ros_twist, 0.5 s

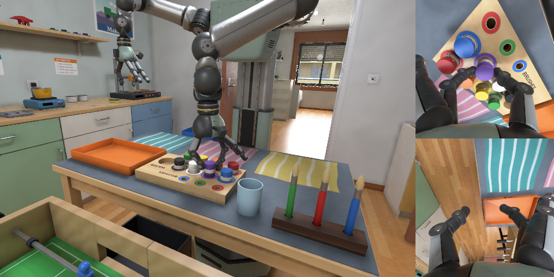R 479 -339 270, 1 1 -100, -15 99 1, 56, tips 0 -38 145, 23 99 132, 0 36 147, -23 99 132. L 591 201 66, -3 4 -100, 82 -57 -5, 28, tips 0 24 145, 23 -102 129, 0 -22 147, -23 -103 129. Base. Camera 1072 542 318, -77 -56 -29, -59 80 2

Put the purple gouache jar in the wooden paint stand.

right_twist: {linear: {x: 0.000, y: 0.000, z: 0.000}, angular: {x: 0.00, y: 0.00, z: 0.00}}
right_gripper: {position: 0.056}
right_thumb: {thumb_x: 0.000, thumb_y: 0.000, thumb_z: 0.000}
right_index: {index_x: 0.000, index_y: 0.000, index_z: 0.000}
right_middle: {middle_x: 0.000, middle_y: 0.000, middle_z: 0.000}
right_ring: {ring_x: 0.000, ring_y: 0.000, ring_z: 0.000}
left_twist: {linear: {x: 0.000, y: 0.000, z: -0.019}, angular: {x: 0.00, y: 0.00, z: 0.00}}
left_gripper: {position: 0.013}
left_thumb: {thumb_x: 0.000, thumb_y: 0.000, thumb_z: 0.000}
left_index: {index_x: 0.000, index_y: 0.000, index_z: 0.000}
left_middle: {middle_x: 0.000, middle_y: 0.000, middle_z: 0.000}
left_ring: {ring_x: 0.000, ring_y: 0.000, ring_z: 0.000}
cmd_vel: {linear: {x: 0.000, y: 0.000}, angular: {z: 0.000}}
